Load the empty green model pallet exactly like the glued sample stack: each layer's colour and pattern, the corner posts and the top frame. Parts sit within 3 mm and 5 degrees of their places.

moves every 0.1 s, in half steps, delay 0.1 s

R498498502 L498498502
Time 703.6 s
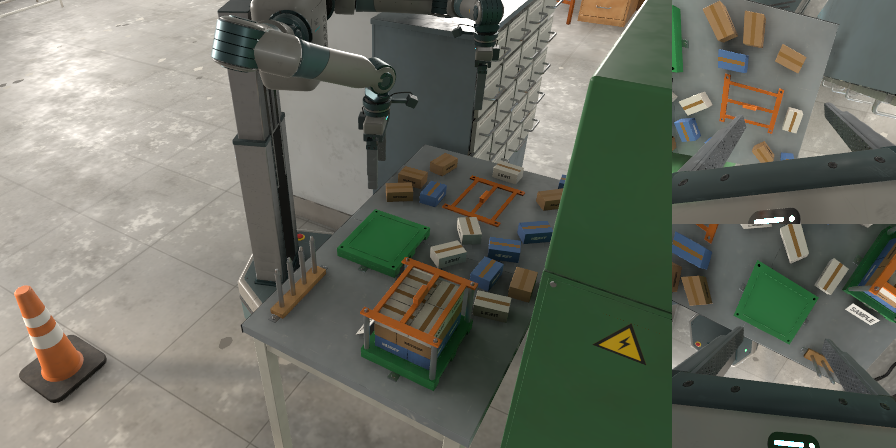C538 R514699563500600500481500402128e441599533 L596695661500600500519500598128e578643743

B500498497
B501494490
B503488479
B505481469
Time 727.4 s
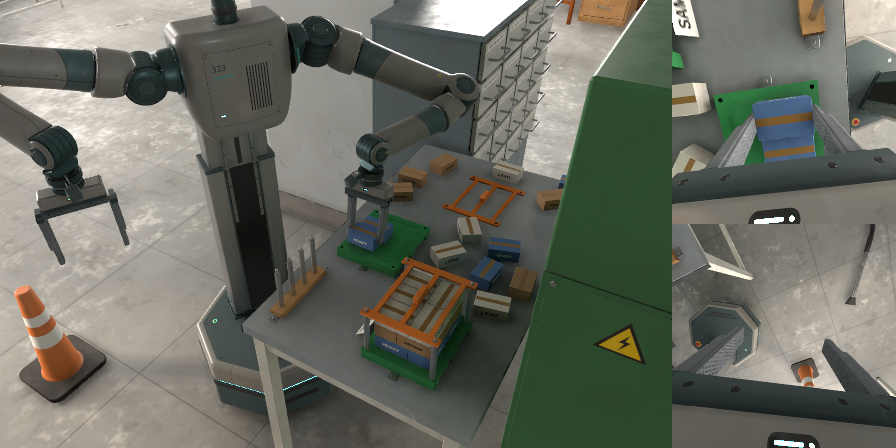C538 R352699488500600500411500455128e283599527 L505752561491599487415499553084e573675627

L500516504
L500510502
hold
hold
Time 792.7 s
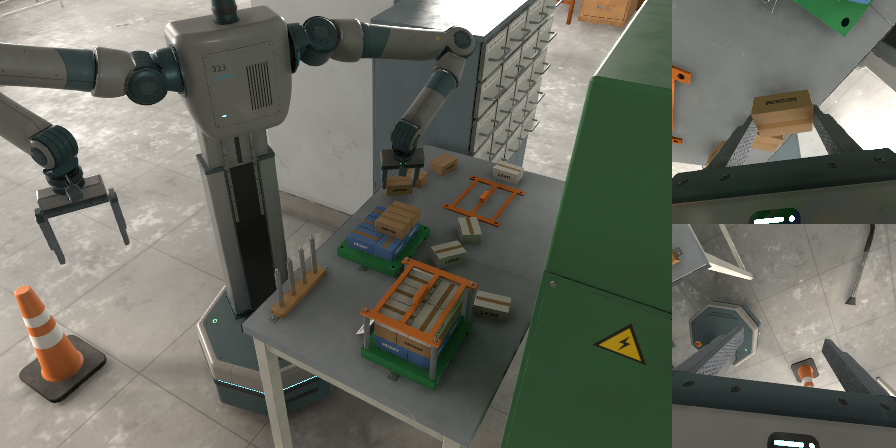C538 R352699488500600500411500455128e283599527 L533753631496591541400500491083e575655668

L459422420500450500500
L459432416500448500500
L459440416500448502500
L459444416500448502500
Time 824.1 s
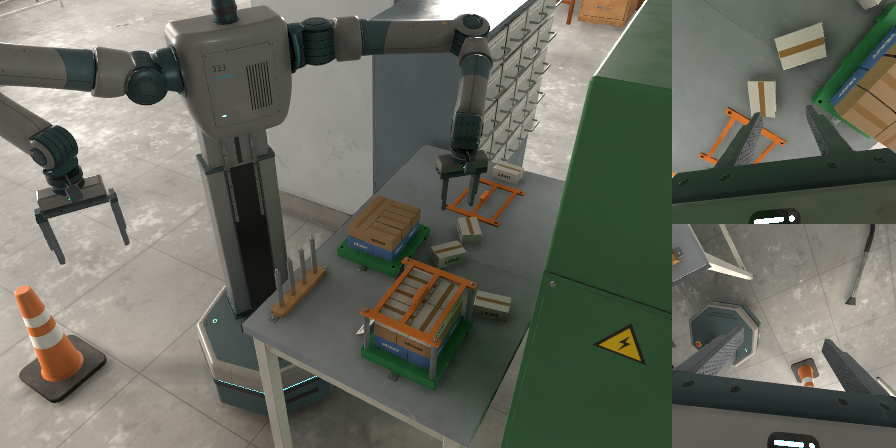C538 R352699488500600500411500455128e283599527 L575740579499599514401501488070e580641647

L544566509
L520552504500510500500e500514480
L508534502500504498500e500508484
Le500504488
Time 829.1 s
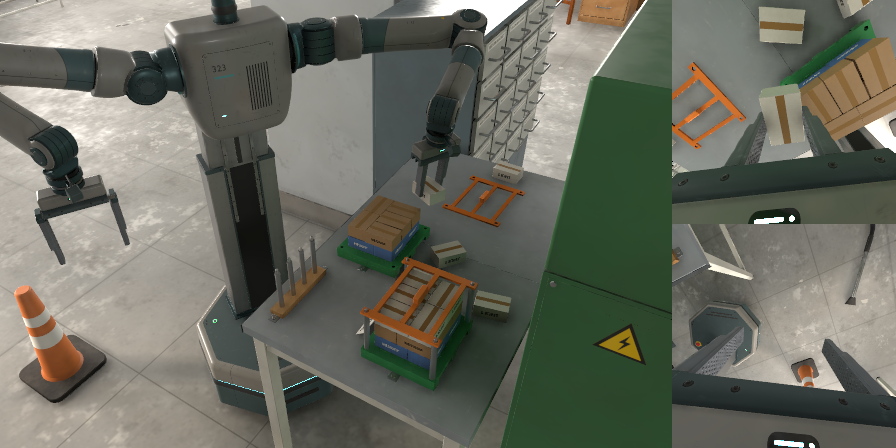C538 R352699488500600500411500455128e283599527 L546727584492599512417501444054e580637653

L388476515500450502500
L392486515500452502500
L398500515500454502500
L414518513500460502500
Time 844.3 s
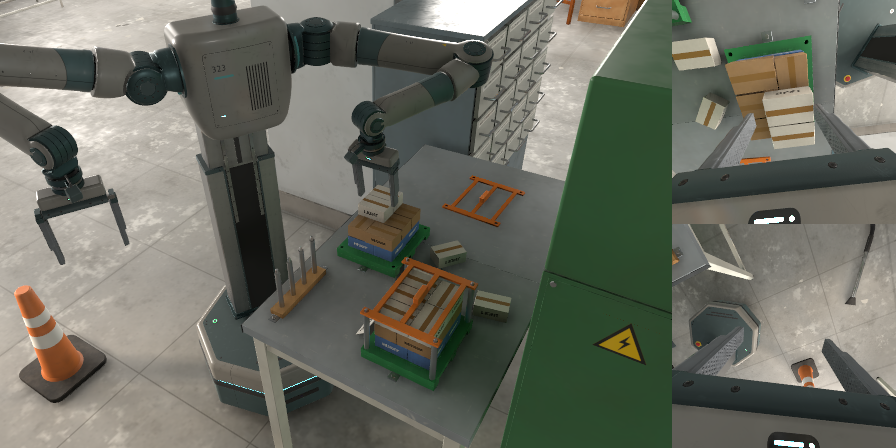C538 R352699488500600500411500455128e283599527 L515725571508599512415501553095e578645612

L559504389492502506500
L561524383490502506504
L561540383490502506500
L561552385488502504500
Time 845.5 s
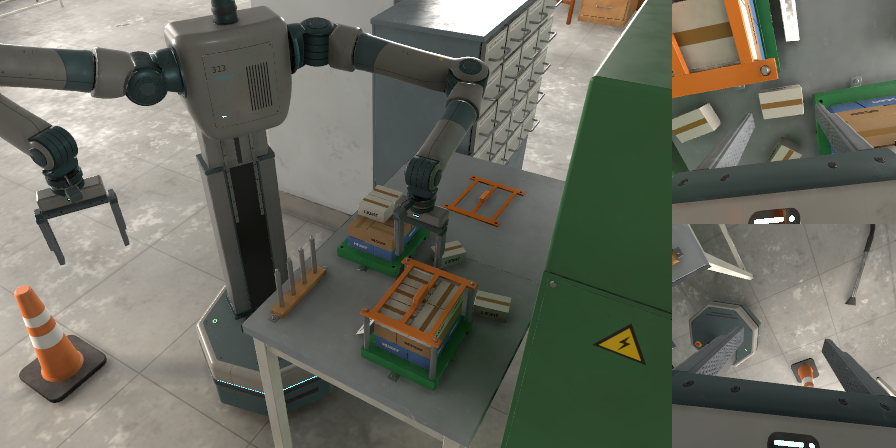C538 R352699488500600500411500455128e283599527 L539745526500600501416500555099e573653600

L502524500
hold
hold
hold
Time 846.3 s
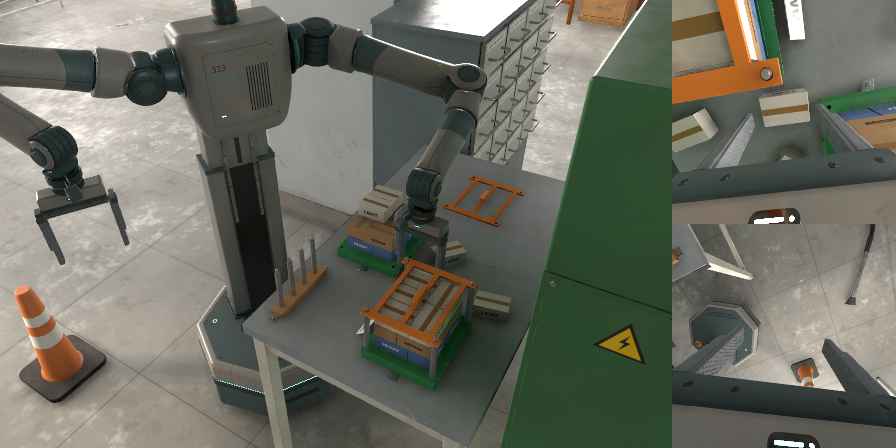C538 R352699488500600500411500455128e283599527 L540752526501600500417501555099e572657600

L498548504
L500550504
L500544502
L500532504
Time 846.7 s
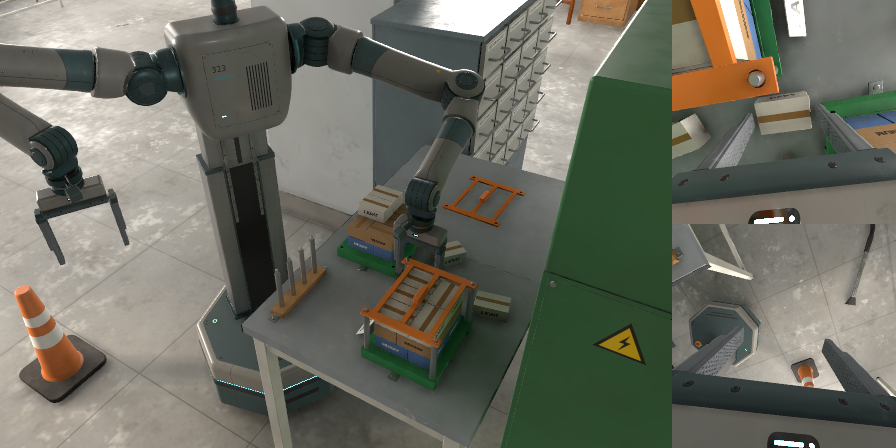C538 R352699488500600500411500455128e283599527 L539760526500600500417500555099e571661599

L500518502
L500508502
L500504502
hold
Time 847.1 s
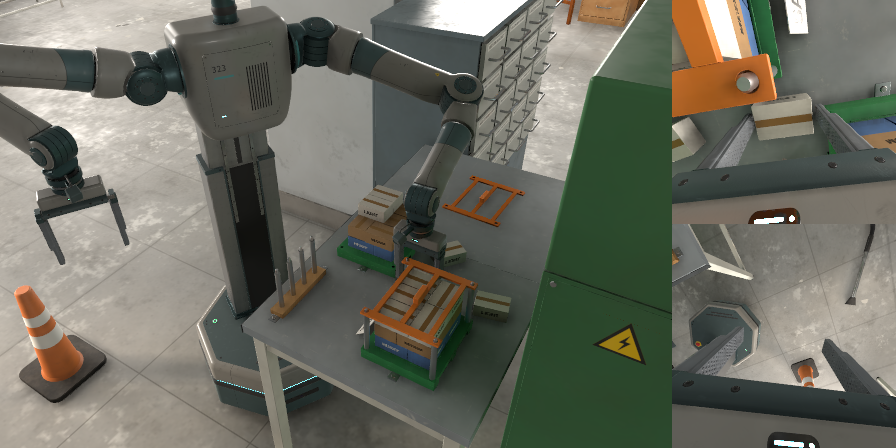C538 R352699488500600500411500455128e283599527 L539763526501600500417501555099e570663598

L500500502500500500477
hold
hold
hold
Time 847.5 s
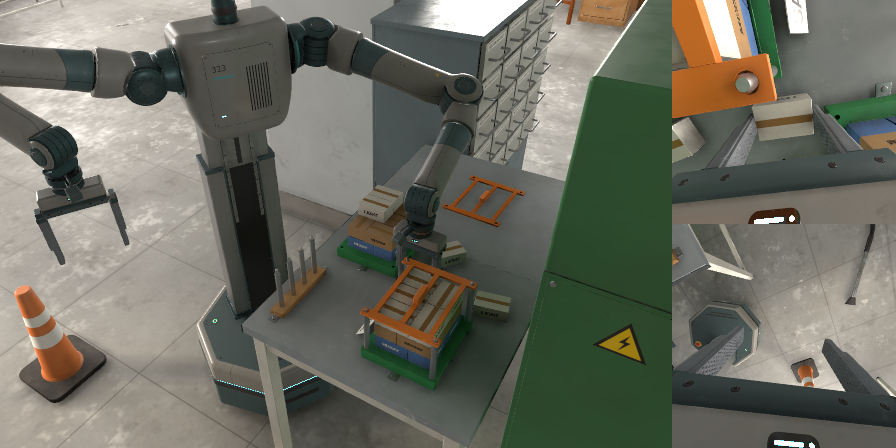C538 R352699488500600500411500455128e283599527 L539763526501600500417500555083e570663598

hold
L500498502500500500491
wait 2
L500486502
L500470502
L500440502e510464502
L500412504
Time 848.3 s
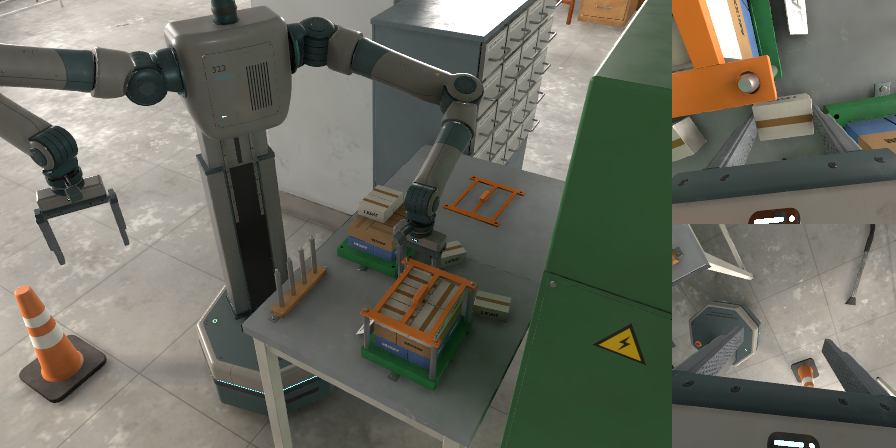C538 R352699488500600500411500455128e283599527 L539762526501600500417501555082e570662598

L498382506
L492364514
L476360530
L459366550
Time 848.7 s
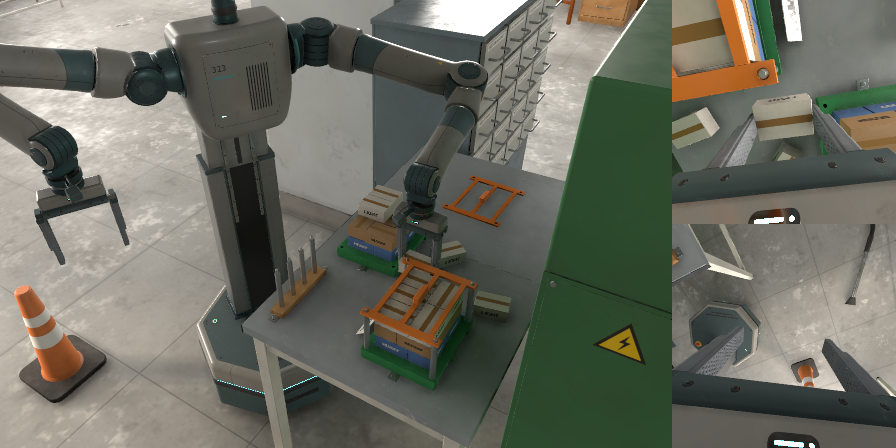C538 R352699488500600500411500455128e283599527 L539746526501600499417501555082e573654600

L437388571e518444530
L421408587502498502500
L409434601
L403452609
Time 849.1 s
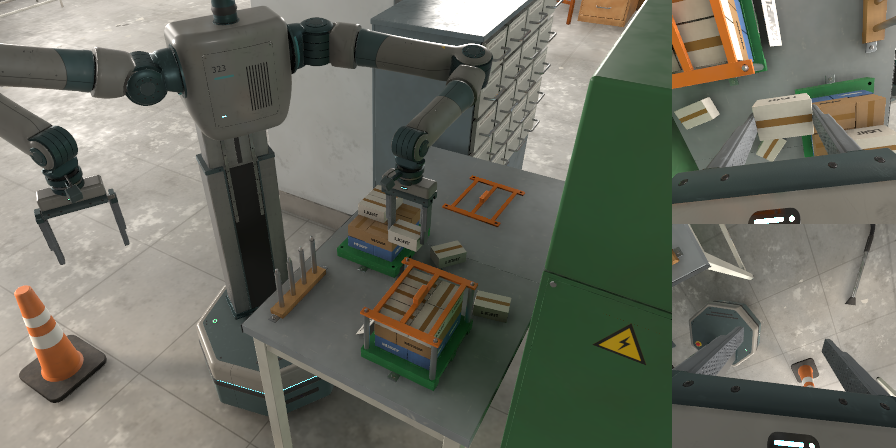C538 R352699488500600500411500455128e283599527 L530727535501600499416501555082e576645605

L401470611502498502500
L403482609
L415500595502498502500e496510492
L429514579e494514486
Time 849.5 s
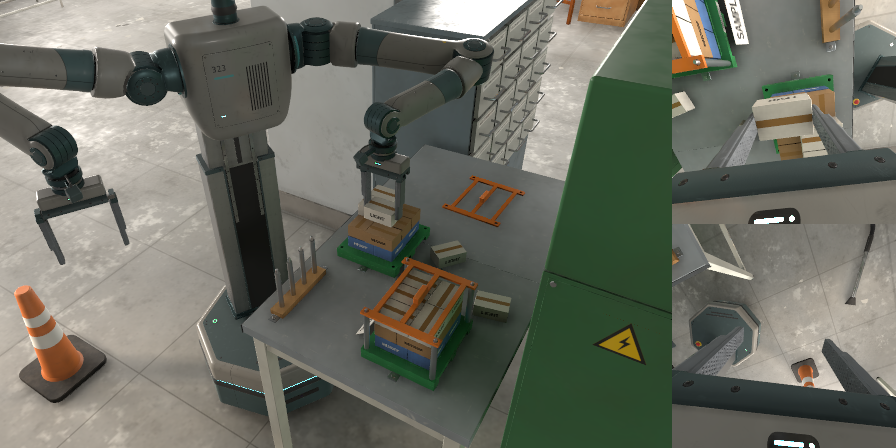C538 R352699488500600500411500455128e283599527 L513721553501600499416501554082e577644608

L453522553
L472524534
L488518516
hold
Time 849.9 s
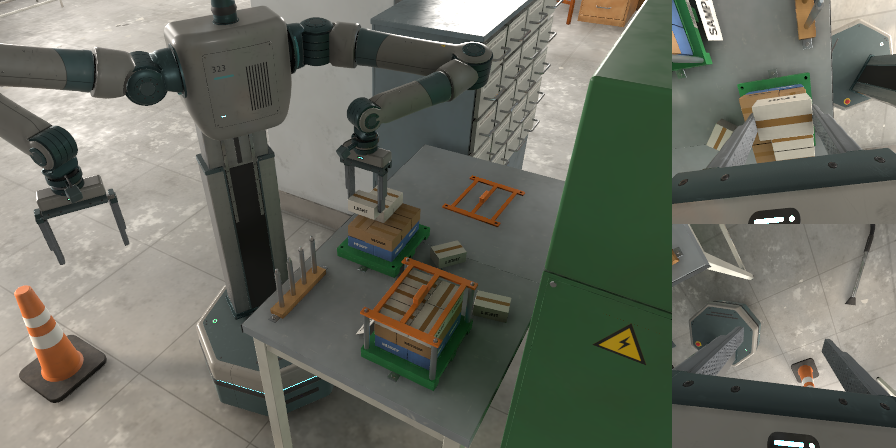C538 R352699488500600500411500455128e283599527 L506723561500600500416500554082e576645607

hold
hold
hold
L498510502500498498500
L498520502
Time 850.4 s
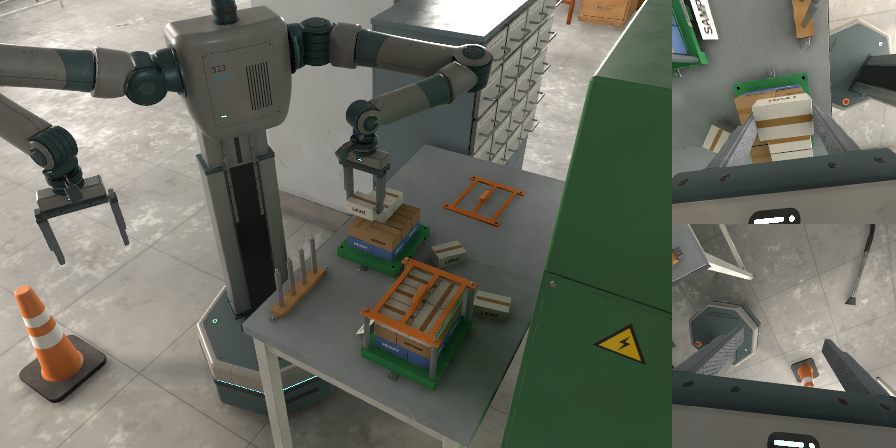C538 R352699488500600500411500455128e283599527 L505725561500600500416500554082e576646607

L498534504
L502542504498498500500
L504544506
L504542508
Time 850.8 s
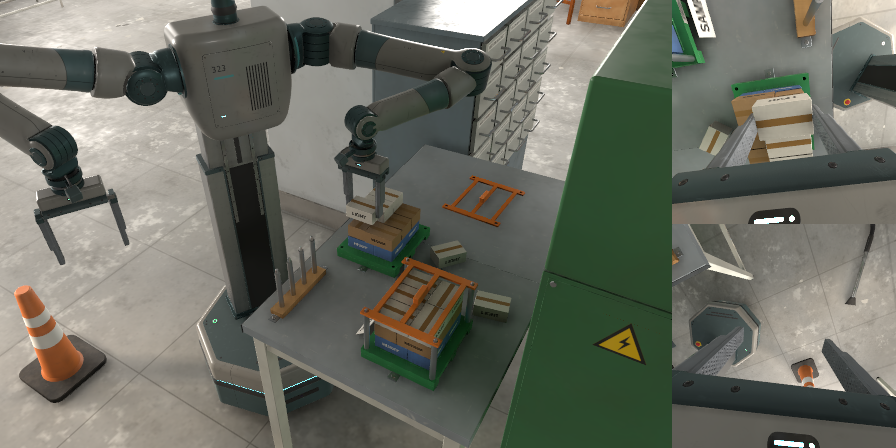C538 R352699488500600500411500455128e283599527 L505729561501600500415500553082e575649606

L504534508
L502526506
L502518502
L500510502
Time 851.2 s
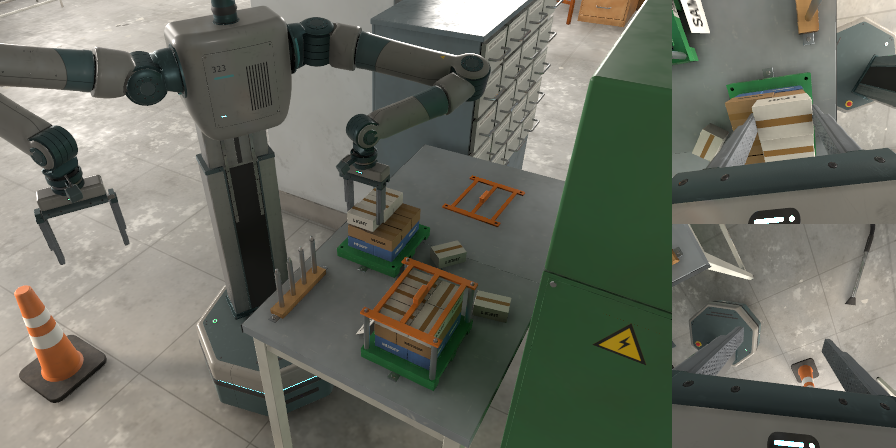C538 R352699488500600500411500455128e283599527 L505736562500600500415501552082e575654608

hold
hold
hold
L500500502500500500513
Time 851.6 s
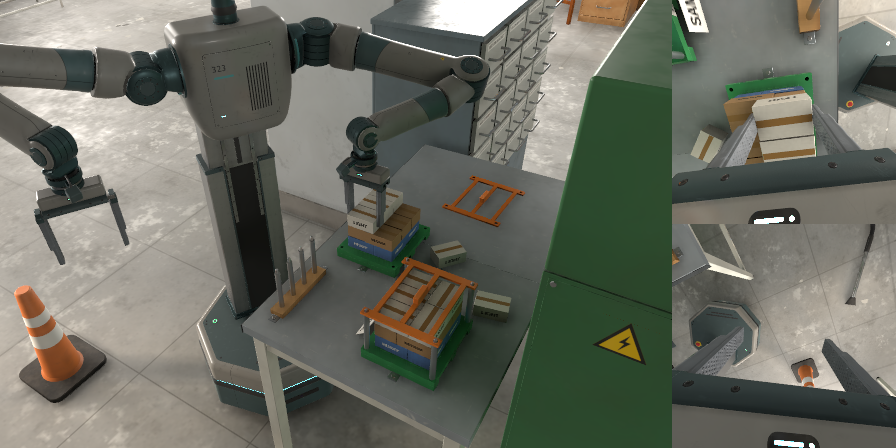C538 R352699488500600500411500455128e283599527 L505737562501600500415501552082e575654608

hold
hold
hold
L500494502
L500484504
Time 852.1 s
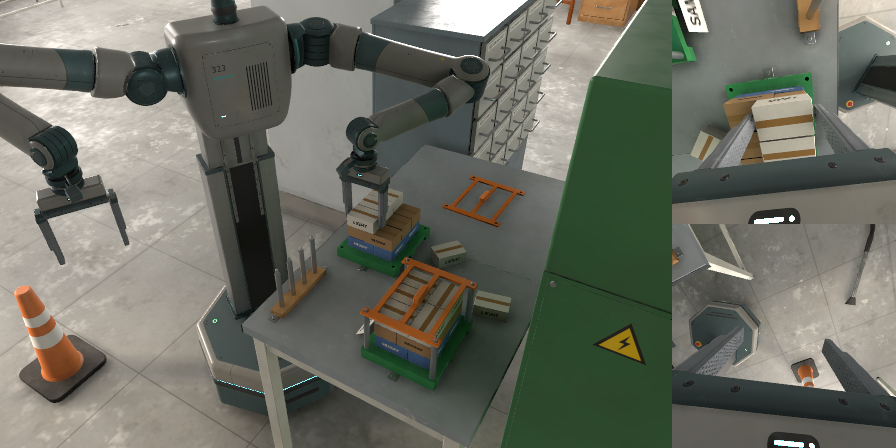C538 R352699488500600500411500455128e283599527 L505737562501600500415501552095e575654607

L500464502
L502442500e504462496
L514432490e508450502
L532434476500498500500
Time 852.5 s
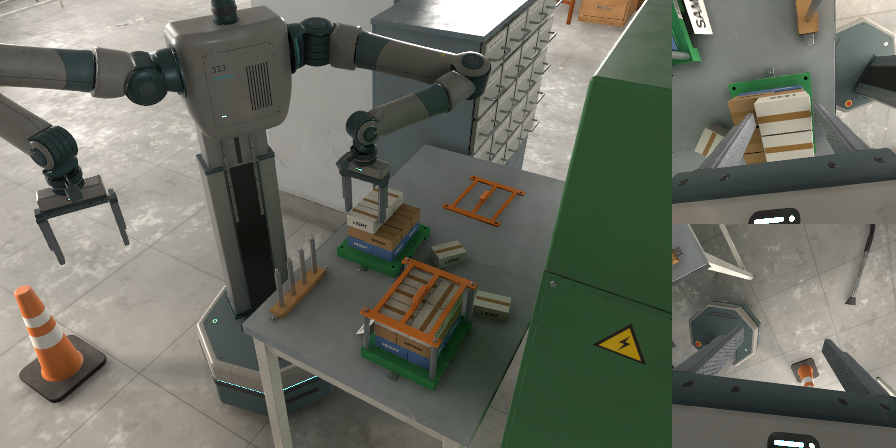C538 R352699488500600500411500455128e283599527 L505731562501600500415501552095e575652607

L556450459500496500500
L583472439500494500500
L601492425500492500500
L609506417500492500500
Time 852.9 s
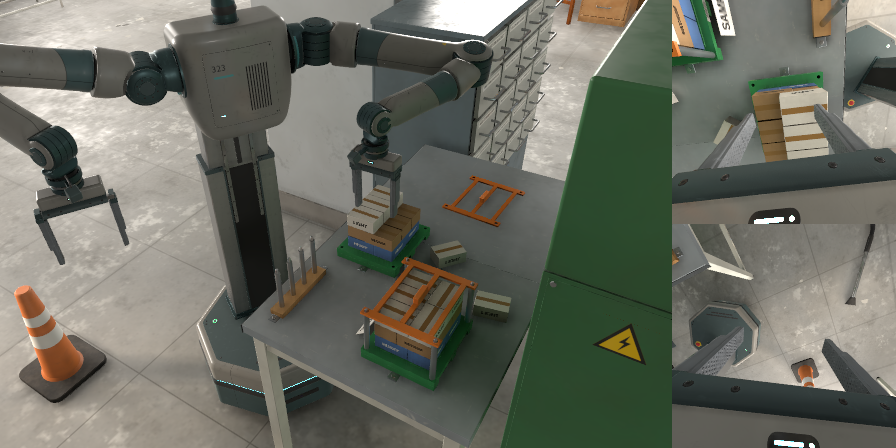C538 R352699488500600500411500455128e283599527 L514724555501600500414501550095e577645610

L613516413500492500500e502496504
L613524415500492500500e498502494
L613530413498492498500e494506482
L611534415498492498500e492510476
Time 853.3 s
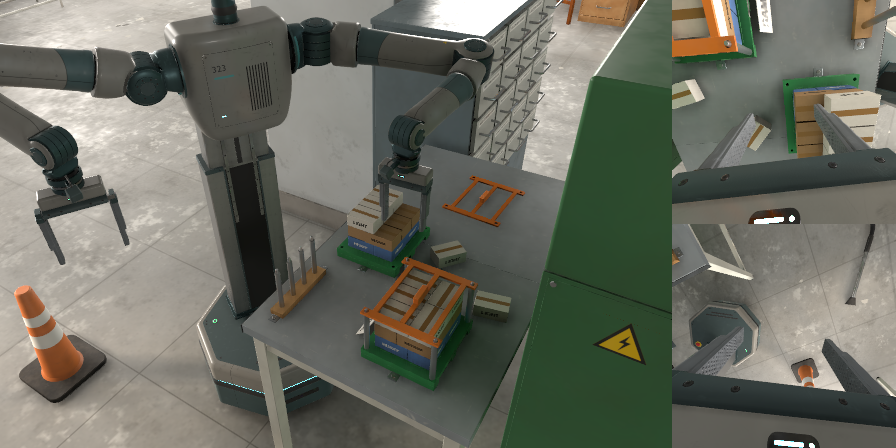C538 R352699488500600500411500455128e283599527 L532727541500600501412499547095e578644612

L613536415498492498503e488514466
L611536415498492498500e486512460
L611538415498492498500
L611538415498492498500
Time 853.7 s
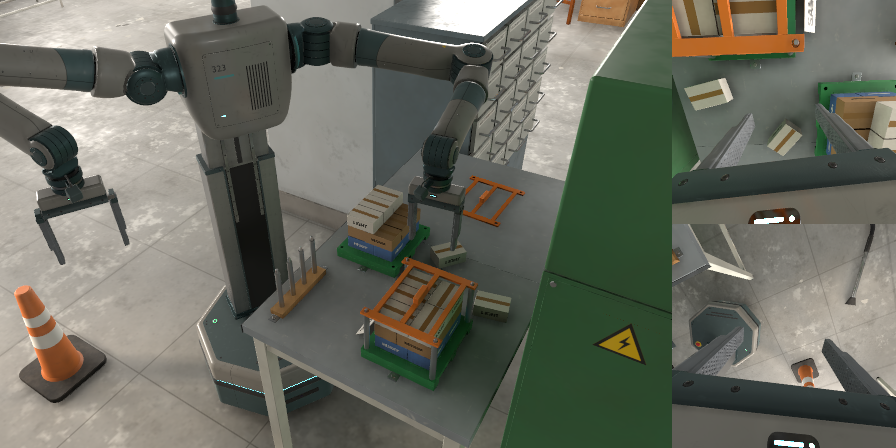C538 R352699488500600500411500455128e283599527 L550732528500600501410499543098e576646607

L611538415498492498500
L609540415498492498500
L607544417498492498500
L599550423498492498500
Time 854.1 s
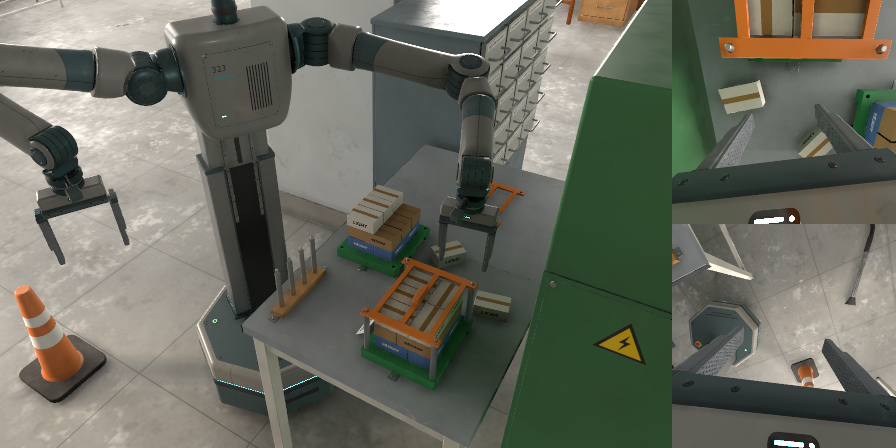C538 R352699488500600500411500455128e283599527 L570739513499600501408499538098e571650595

L587552433
L569554447498496496500
L546550465
L528540480498498496500
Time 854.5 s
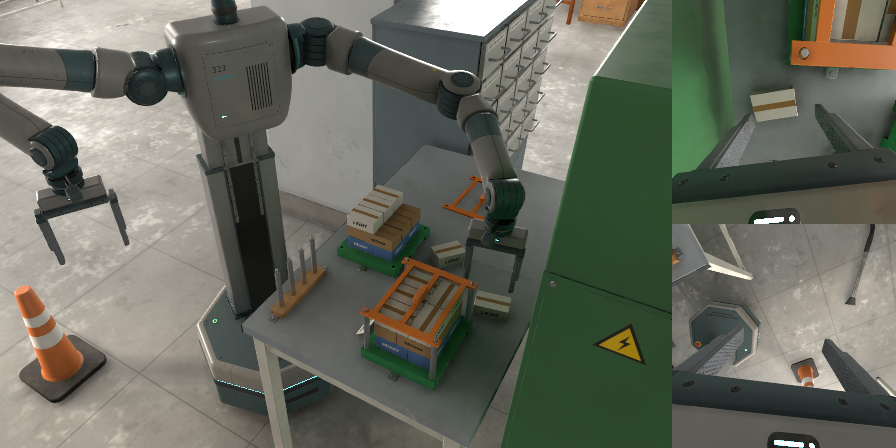C538 R352699488500600500411500455128e283599528 L581747504499600501407499535098e566655585

L514528490
L506516498
hold
hold
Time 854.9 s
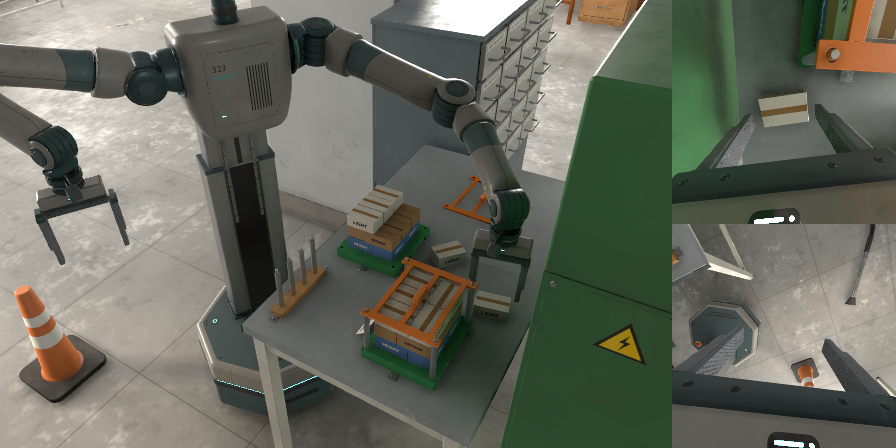C538 R352699488500600500411500455128e283599528 L584751502500600500406500535098e562659581

L498500502500500500500
hold
hold
hold
